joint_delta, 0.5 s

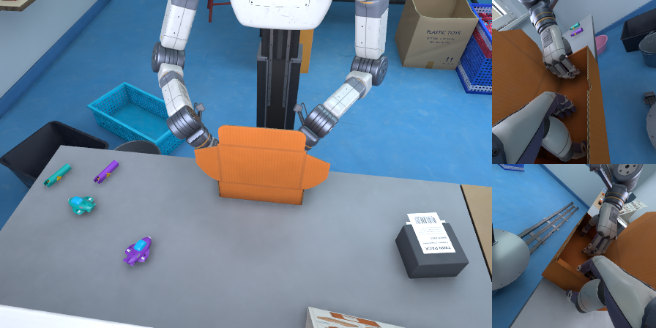R joints 3 23 -24 100 54 -78 -67, 379 -123 782, 0 -3 -100, 0 100 -3, 4, tips 16 39 123, 22 57 124, 4 58 124, -12 58 122, -27 57 109. L joints -7 13 -26 106 31 -64 -38, 367 43 777, 0 0 -100, -47 88 -1, 61, tips 17 -9 124, 21 -85 125, 4 -84 125, -13 -87 122, -27 -89 109. Torso joints 798. Base. Camera 1093 57 1608, -67 -11 -74, -14 99 -1

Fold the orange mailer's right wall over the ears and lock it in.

R639447500323516483444496t503526488i499487495m501495498r500494498l499499500 L651490481348565509486502t499501500i500500500m499498500r500500500l500500500 B500500500
